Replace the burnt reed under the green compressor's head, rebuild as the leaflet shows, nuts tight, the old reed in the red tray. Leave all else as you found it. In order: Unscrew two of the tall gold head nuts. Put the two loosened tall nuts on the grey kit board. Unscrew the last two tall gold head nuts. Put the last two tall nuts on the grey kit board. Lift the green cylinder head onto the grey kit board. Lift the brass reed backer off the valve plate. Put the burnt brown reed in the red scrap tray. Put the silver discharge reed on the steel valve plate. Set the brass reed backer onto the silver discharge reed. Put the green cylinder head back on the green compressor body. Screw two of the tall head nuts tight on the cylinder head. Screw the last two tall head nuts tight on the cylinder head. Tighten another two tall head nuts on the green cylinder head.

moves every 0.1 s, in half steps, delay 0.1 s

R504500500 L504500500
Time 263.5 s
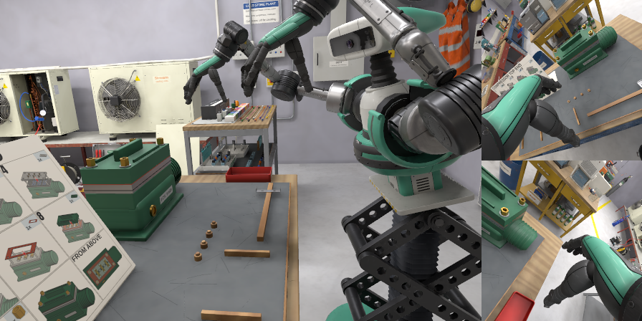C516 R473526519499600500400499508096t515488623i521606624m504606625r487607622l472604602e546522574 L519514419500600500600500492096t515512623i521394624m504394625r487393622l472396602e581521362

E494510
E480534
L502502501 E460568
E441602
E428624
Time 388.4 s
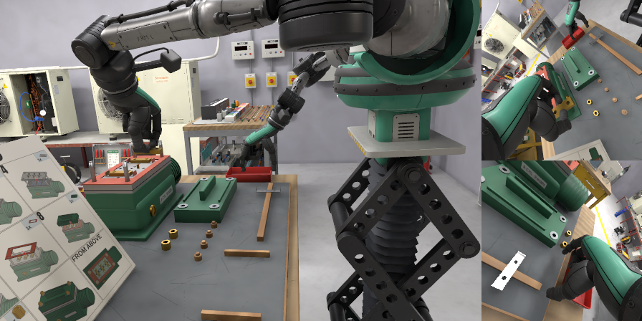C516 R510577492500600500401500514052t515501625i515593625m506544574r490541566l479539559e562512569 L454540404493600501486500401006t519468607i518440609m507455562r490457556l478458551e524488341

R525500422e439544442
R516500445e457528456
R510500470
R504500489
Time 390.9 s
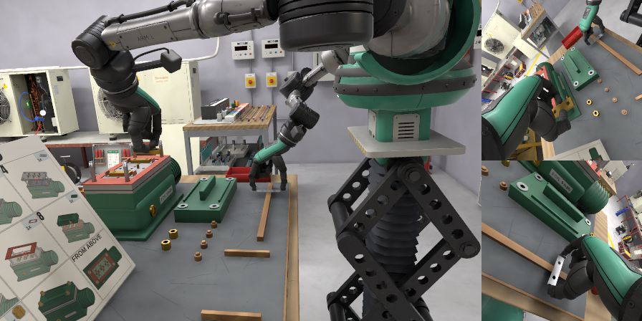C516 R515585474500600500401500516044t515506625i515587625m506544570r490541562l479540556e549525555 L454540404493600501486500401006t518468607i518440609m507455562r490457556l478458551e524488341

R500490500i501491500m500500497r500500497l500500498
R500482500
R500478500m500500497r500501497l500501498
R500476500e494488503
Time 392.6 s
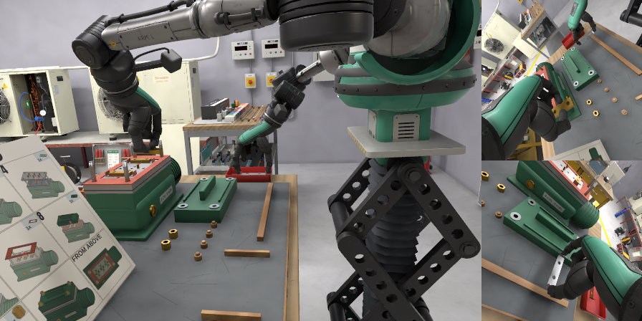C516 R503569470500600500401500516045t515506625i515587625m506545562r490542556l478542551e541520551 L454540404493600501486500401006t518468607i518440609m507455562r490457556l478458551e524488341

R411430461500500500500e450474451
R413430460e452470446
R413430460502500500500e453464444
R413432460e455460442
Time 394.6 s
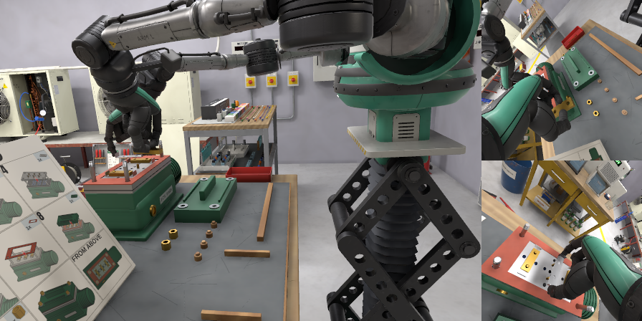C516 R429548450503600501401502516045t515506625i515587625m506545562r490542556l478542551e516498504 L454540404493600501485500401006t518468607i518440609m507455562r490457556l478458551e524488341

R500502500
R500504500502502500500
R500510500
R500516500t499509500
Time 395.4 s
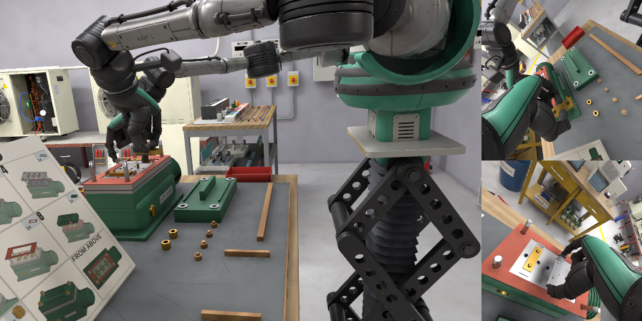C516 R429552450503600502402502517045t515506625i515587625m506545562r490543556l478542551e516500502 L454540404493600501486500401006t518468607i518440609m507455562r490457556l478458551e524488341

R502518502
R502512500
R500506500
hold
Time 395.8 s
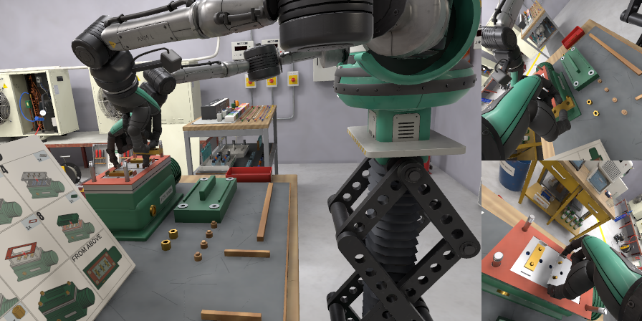C516 R429555450503600502402502517045t515506625i515587625m506545562r490543556l478542551e517502502 L454540404493600501485500401006t518468607i518440609m507455562r490457556l478458551e524488341

R500504500500500498500
hold
hold
R500500500500500500500
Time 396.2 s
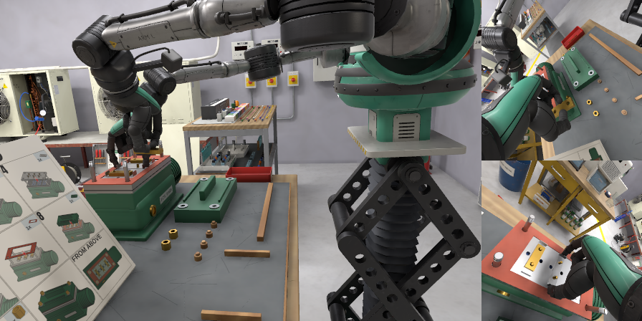C516 R429555450502600502402502517045t515506625i514587625m506545562r490543556l478542551e517502502 L454540404493600501485500401006t518468607i518440609m507455562r490457556l478458551e524488341

hold
hold
hold
R500500500500500500500
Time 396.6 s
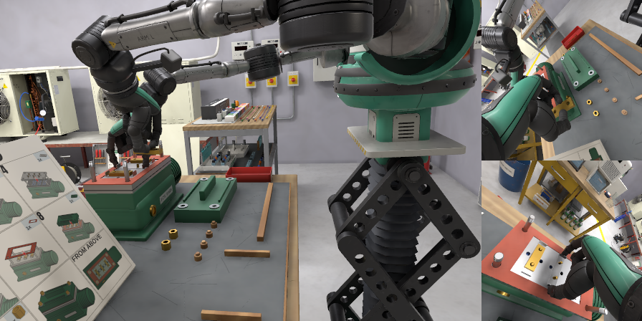C516 R429555450502600502402502517045t515506625i515587625m506545562r490543556l478542551e517502502 L454540404493600501485500401006t518468607i518440609m507455562r490457556l478458551e524488341

hold
hold
hold
Rt500509500
Rt500504500i501496500
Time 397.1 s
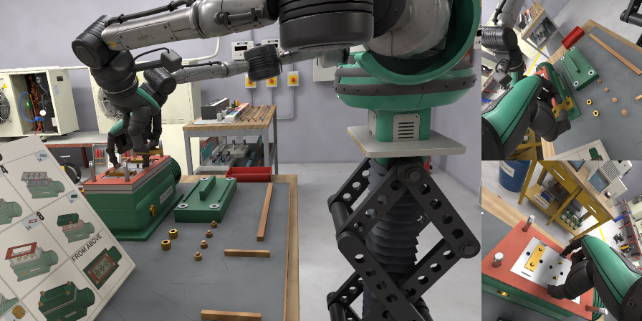C516 R429555450502600502402502517045t515506625i515587625m506545562r490543556l478542551e517502502 L454540404493600501485500401006t518468607i518440609m507455562r490457556l478458551e524488341

R500504502500500498500t500499500i500501500
hold
Rt500499500i500502500
Rt500498500i500503500
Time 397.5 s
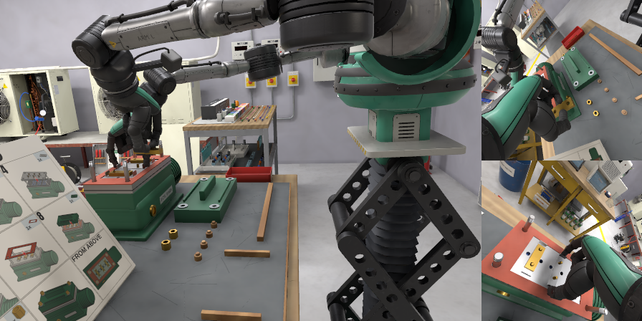C516 R429555450502600502402502517047t515504624i515587625m506545562r490543556l478542551e517502502 L454540404493600501486500401006t518468607i518440609m507455562r490457556l478458551e524488341

Rt500497500i500504500
Rt500496500i500506500
Rt500498500i500506500
Rt501500500i500505500
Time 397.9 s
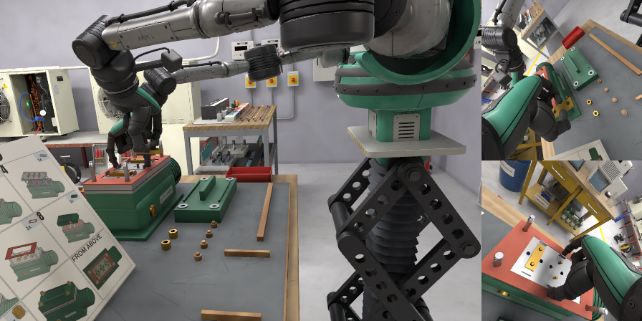C516 R429555450502600502402502517051t515502624i515590625m506545562r490543556l478542551e517502502 L454540404493600501486500401006t518468607i518440609m507455562r490457556l478458551e524488341

Rt500501500
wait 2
R500496500
R500486502
R500460500m500499502r500499501l500499501
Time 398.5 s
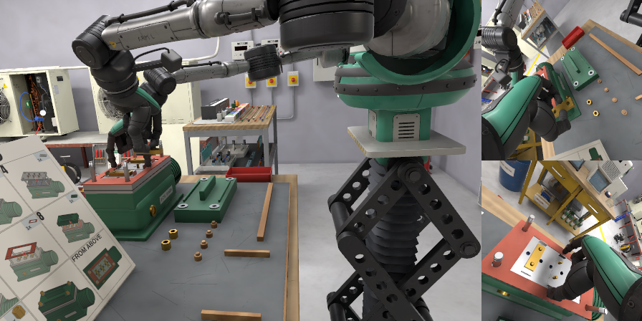C516 R429555450503600502402502517053t515502624i515594625m506545562r490543556l478542551e517502502 L454540404493600501485500401006t518468607i518440609m507455562r490457556l478458551e524488341

R500434502i500499500m500499506r500499502
R514420510498500498500t500499500m500500507r500499505l501498505e496458531 L497498507
R534422523494500499500i500498500m500500506r500499504l501499504e500462567 L491498520
R555444542490500501500m500500506r500499507l501498504e507480602 L478498544
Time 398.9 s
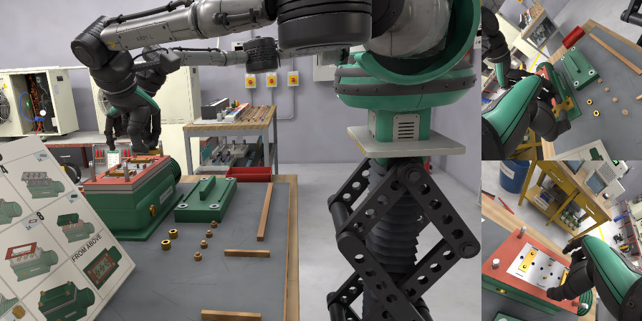C516 R431542451503600501402503517053t515501624i515594625m506544568r490541559l478540554e516497505 L454540405493600501486500401006t518468607i518440609m507455562r490457556l478458551e523488341

R576476560488500502500m500499505l501498503 L464498570
R587498568486500502500r500499505l501499503 L453498590
R591506569484500500500r500500502 L446498599502500500500
R591508567484500500500 L444498601
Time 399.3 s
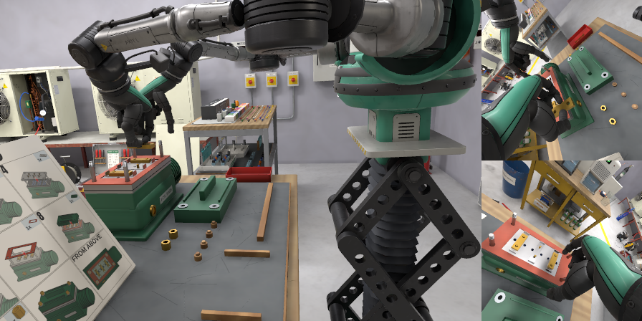C516 R445537462500600493401501517052t515501624i515593625m506543574r490540565l479538558e520496528 L446539419494600501485500401006t518468607i518440609m507455562r490457556l478458551e515488350

R592510563484498500500l500501501 L444500603502500500500e445498605
R591524557482498501500 L446506603
R586544550482498501500e578524590 L444514599500502500500
R576568535480500503500l500500501e573532568 L456538583
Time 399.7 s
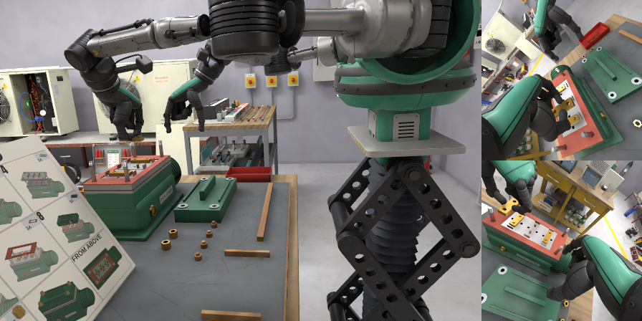C516 R461539473498598483401501516052t515501624i515593625m506543574r490540566l479539559e532500550 L436540437495600502485502401006t518468607i518440609m507455562r490457556l478458551e504488372

R561586517482500503500e562540548 L468564559
R544592500484498502500e547542528 L482570531
R533590489486498502500 L490554514
R523570489488500502500 L494528503
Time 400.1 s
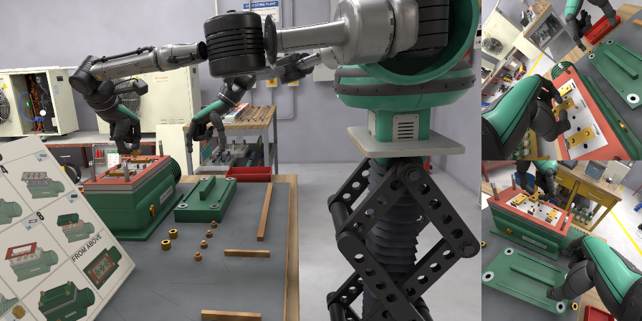C516 R473555478496595471401501516052t515501624i515593625m506543574r490540566l479539560e545508561 L430551451496600502484501401006t518468607i518440609m507455562r490457556l478458551e500495393

R515548494492500501500 L498512500
R508524497
R504512499
hold
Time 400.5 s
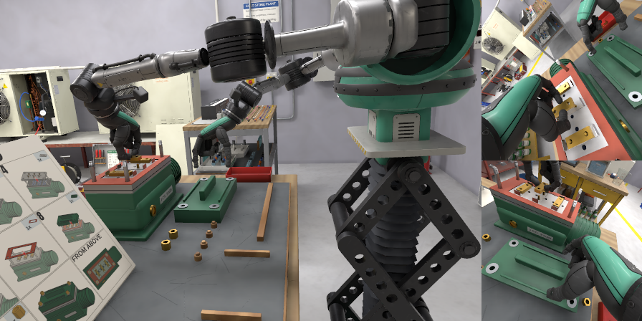C516 R476566476495594465401500515052t515501624i515593625m506543574r490540566l479539560e549513562 L429554451495600502484501401006t518468607i518440609m507455562r490457556l478458551e500497395

hold
R500498500 L502500500
L502504500500498500500
L502510500498498498500
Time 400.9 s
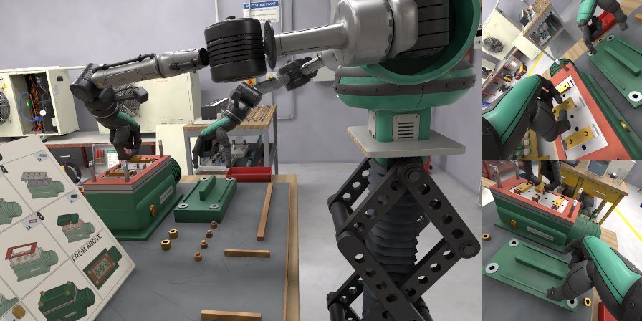C516 R476566476495594465401501515052t515501624i515593625m506543574r490540566l479539560e549513562 L429555451495600502485501401006t518468607i518440609m507455562r490457556l478458551e500497395

L502514500
L500516500
L500514500
L500514500i502511494
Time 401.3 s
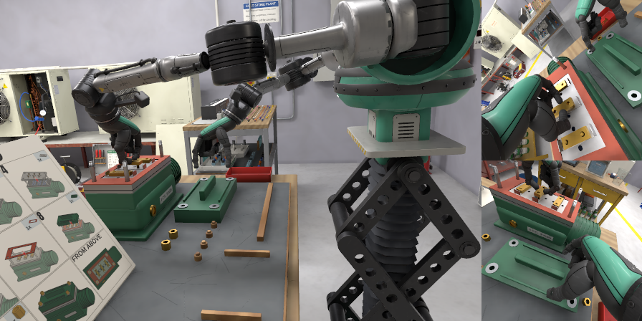C516 R476566476495594465401501515052t515501624i515593625m506543574r490540566l479539560e549513562 L429557451496600501485500401006t518468607i518440609m507455562r490457556l478458551e500498396

L500512500
L500510500
hold
hold
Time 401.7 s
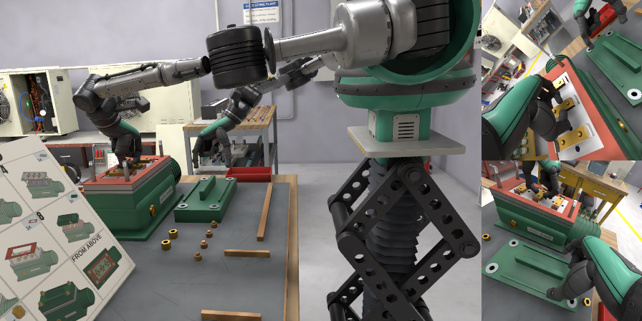C516 R476566476495594465401501515052t515501624i515593625m506543574r490540566l479539560e549513562 L429560451496600501485501401006t518468607i518440609m507455562r490457556l478458551e500500397

hold
Lt500495498i501506497
Lt501500500i500501500
Lt500501500i500499500
Lt500502500i500498500
Lt500503501i500497500
Lt500504500i500497500
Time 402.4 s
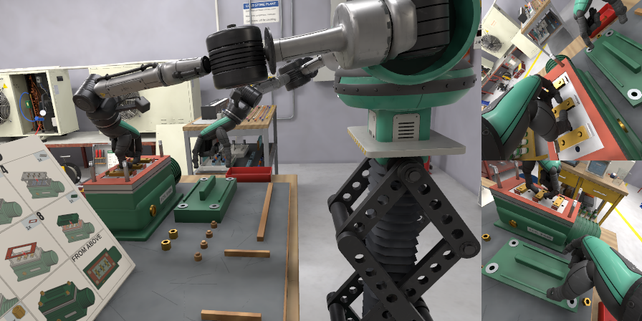C516 R476566476495594465401501515052t515501624i515593625m506543574r490540566l479539560e549513562 L429560451496600501485500401008t518469607i518439609m507455562r490457556l478458551e500500398

Lt499506500i499493499m500501504r500501504l500502503
Lt499504499m500502507l500501503
Lm500502508r500502507l501502506
Lm500501507r500501503l500501504
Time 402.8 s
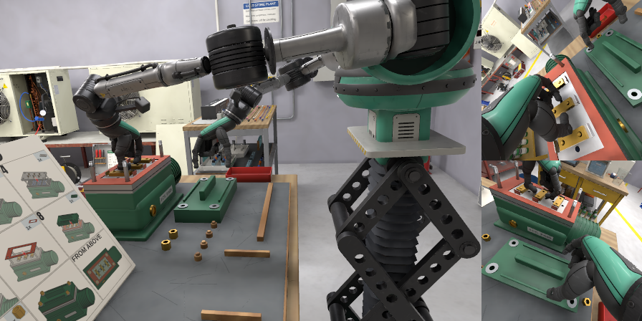C516 R476566476495594465401501515052t515501624i515593625m506543574r490540566l479539560e549513562 L429560451496600501485501401016t517475607i517432608m507456566r490458558l478459553e500500398

Lm500500505l500500503
Lt500499500r500500502l500500502
L500494500
L502482500
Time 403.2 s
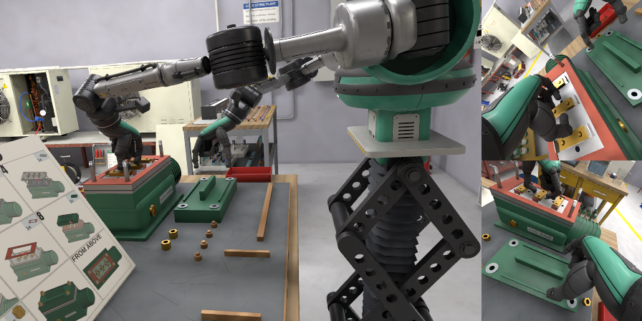C516 R476566476495594465401501515052t515501624i515593625m506543574r490540566l479539560e549513562 L429560451496600501485501401016t517475606i517431608m507457573r490459562l478460557e500500398

L504460499m500500501r500500502l501500501
L506434499
L516418498r500500502e501454451
L536418497l500501501e502452431
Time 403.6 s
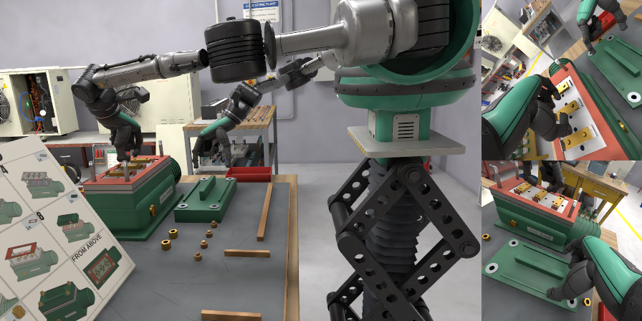C516 R476566476495594465401501515052t515501624i515593625m506543574r490540566l479539560e549513562 L429553451496600501485500401016t517474606i517431608m507457574r490459565l479460559e500496394

L544436496e508460430
L536458497e507474452
L520476499
L508492501
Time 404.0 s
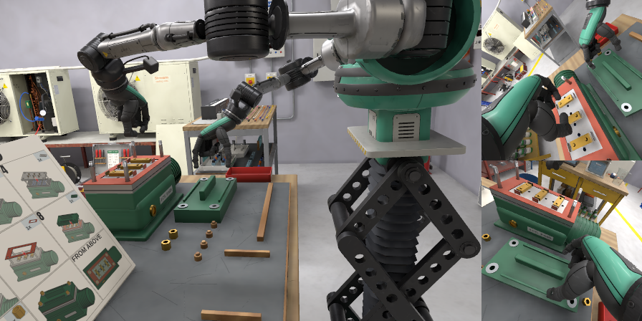C516 R476566476495594465401500515052t515501624i515593625m506543574r490540566l479539560e549513562 L436539451495600501485500401015t517474606i517431608m507457574r490459566l479461560e501488381

hold
L500500500
hold
Lt500501501i500499502
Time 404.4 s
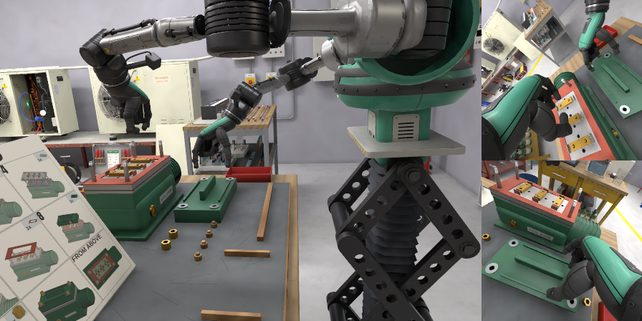C516 R476566476495594465401501515052t515501624i515593625m506543574r490540566l479539560e549513562 L437538451496600501485500401015t517474606i517431608m507457574r490459566l479461560e501487380

Lt501506508i500492510m499499511
Lt501519517i501478517m498488533
Lt500530516i504469513m499458547
Lt498531508i506474505m500445539
Lt498519501i506486500m502450518
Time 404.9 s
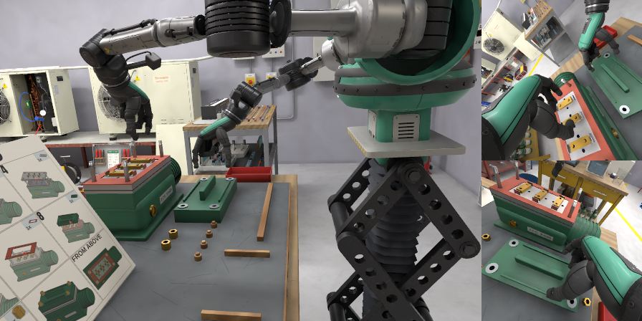C516 R476566476495594465401501515052t515501624i515593625m506543574r490540566l479539560e549513562 L437538451496600501485501401050t518492623i518409625m505446607r490459566l479461560e501487380

Lt498509498i504495499m501472502
Lm501488499
hold
Li500499500
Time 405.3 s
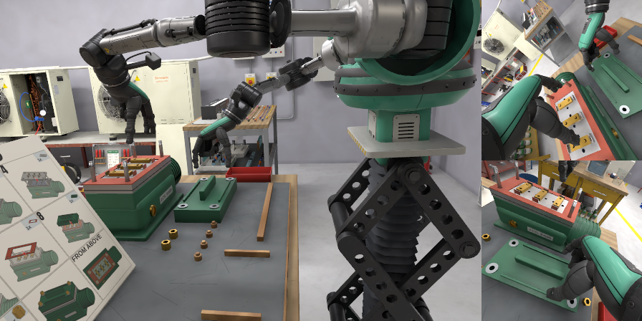C516 R476566476495594465401501515052t515501624i515593625m506543574r490540566l479539560e549513562 L437538451496600501485501401096t515511623i524395624m506396625r490459566l479461560e501487380

Rt500499500i501502500m500500503
Rt500495500i504506500m499504520
Rt500490499i506509500m498521540
Rt501489499i506508500m500553546
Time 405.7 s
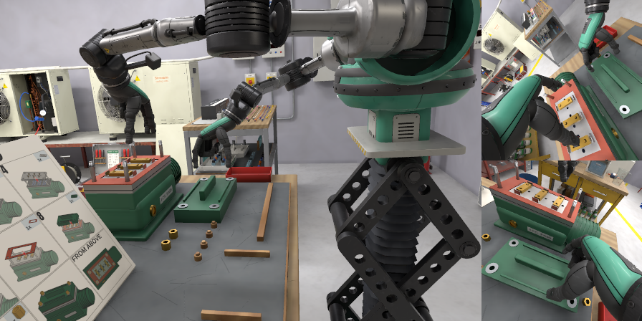C516 R476566476495594465401501515055t515499625i516595625m506543580r490540566l479539560e549513562 L437538451496600501485501401096t515512623i524394624m506394625r490459566l479461560e501487380

Rt500492498i506507499m501554530
Rt500496499m502542511
Rm501520500
hold
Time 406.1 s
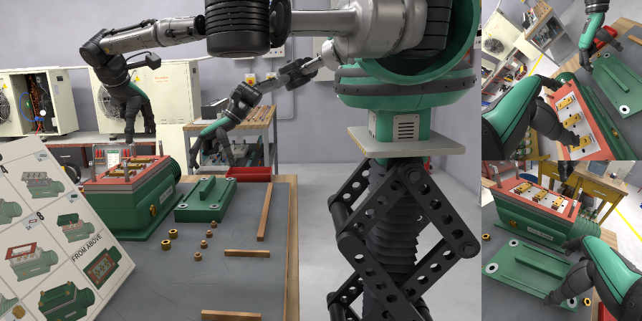C516 R476566476495594465401501515096t515489623i523605625m506598625r490540566l479539560e549513562 L437538451496600501485501401096t515512623i524394624m506394625r490459566l479461560e501487380

Rm500503500
R500500500t500509501i500493501m500496500 L502498500500498500500t500491502i500503501m500503500
R500504500t500514501i500487501m500489500 L506500499502494498500t500485502i500509501m500509500
R500506500t500516501i500485501m500488500 L512500498502490498500t500483501i500511501m500512500
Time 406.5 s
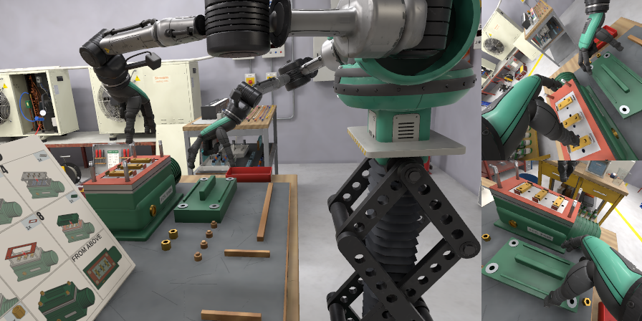C516 R476566476495594465401501515096t515490623i524604625m506606625r490540566l479539560e549513562 L437538451496600501486501401096t515510623i524395624m506394625r490459566l479461560e501487380

R500508500t500514500i500488500m500488500 L520502499503482495500t500488500i500512500m500512500
R500508500t500514500i500488500m500488500 L530502500505476493500t500489500i500511500m500512500
R500510500498500500500t500514500i500489500m500488500 L538502498505468493500t500488500i500511500m500512500
R500508500t500513500i500488500m500488500 L542502498505466491500t500484500i500512500m500512500
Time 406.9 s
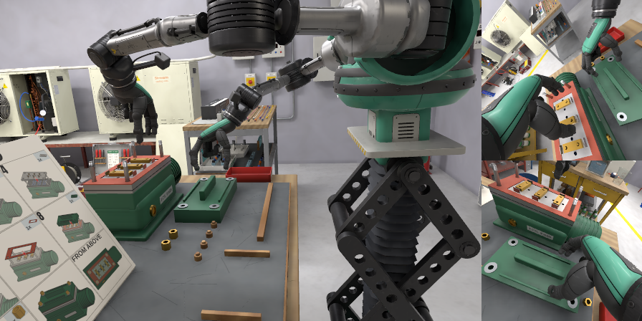C516 R476567476495594465401501515069t515506624i524588625m506592625r490540566l479539560e549514562 L440539451498600503495503400071t515494624i524408625m506407625r490459566l479461560e503487373

R500508500t500511500i500488500m500488500 L542504500507464491500t500487500i500511500m500512500
R500506500t500508500i500489500m500488500 L540506500507464491500t500491500i500512500m500512500e525482452
Rt500501500i500494500m500490500 L538508500507464491500t500498500i500511500m500511500
Rt500502500i500497500m500495500 L538508500507464491500t500498500i500506500m500505500
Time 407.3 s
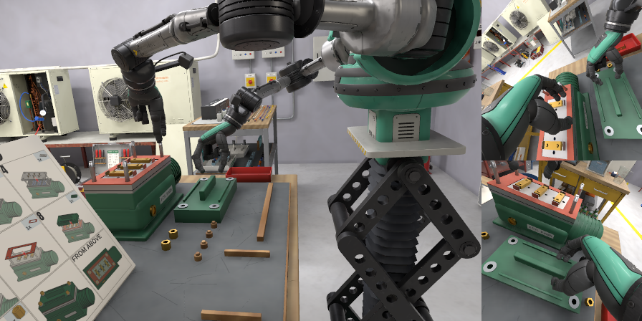C516 R476570476495593464401501515036t515523624i524571626m506575625r490540566l479539560e549515561 L450540451503600507522507403038t515477625i524424626m506424625r490459566l479461560e508485362

Rt500499500i500498500m500500499 L536516501507464491500t500501500i500501500m500501500
R500500500t501505499i499496499m500499499r500500499l500500499 L534514499505464491500t500494499i500502499m500502499r500500499l500500499
Rt500501500i499500500m500498500r500500501l501500500 L530516500505464491500t500499500i500502500m500502500r500501500l501500500e515478482
Rt500502500i500499500m500499501r500499500 L529520502507464491500t501495499i500504499m500503499l500500499e513470490
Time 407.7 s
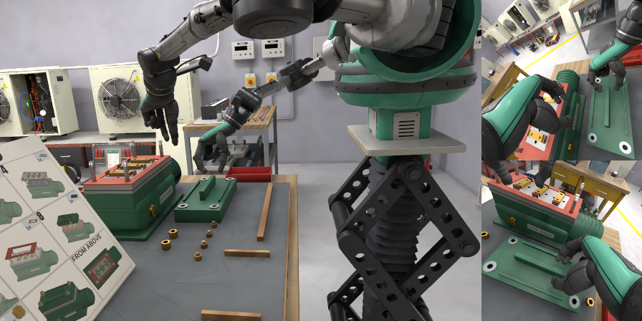C516 R476570476495593464401501515030t515524624i524567625m506570624r490540566l478539560e549514561 L457542451506599513546509412031t515475624i524430625m506429625r490459566l479461560e512481356

Rt500505500i500498500m500497500r500500498l500500498 L529526502507464491500t501490498i499506499m500505499r500500497l501499498e509474495
Rt500501500i501500500m501500500r500500501l500501500 L531528502506464489500t500502500i500500501m500500501r499500500l500500501
Rt500499500i500502500m500499500r500500501l500500501 L529528502506464489500i500498501m500499501r500500501l500500501e504494497
Rm500501500l500500501 L527538502505464491500t499507501r500500502e501514494
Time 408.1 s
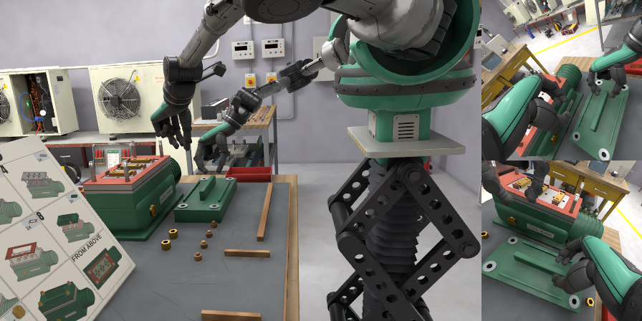C516 R476569476495593464401501515024t515528624i524565625m506568625r490540565l479539558e549515561 L463547452508598519567509427019t516468623i523435625m506434624r490460564l479461558e514476354

L521540505505464491500
L517542506507464491500
L515544506507464491500
L515548504507462491500
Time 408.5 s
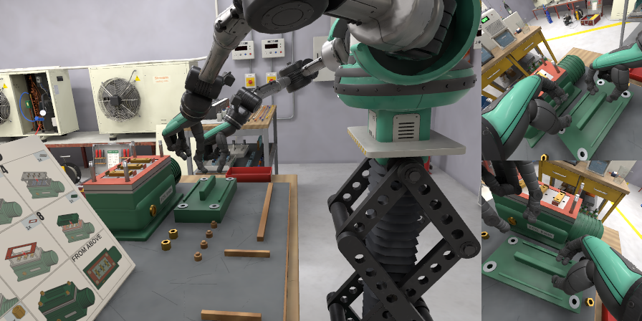C516 R476570476495593464401501515028t515525624i524568625m506569625r490540566l478539559e549515561 L468555452509596525584506446028t515475624i524432626m506432625r490460566l479461560e514481353

L513548504507462493500
L513548504507464493500
L513544506505468493500
L511538504505472493500
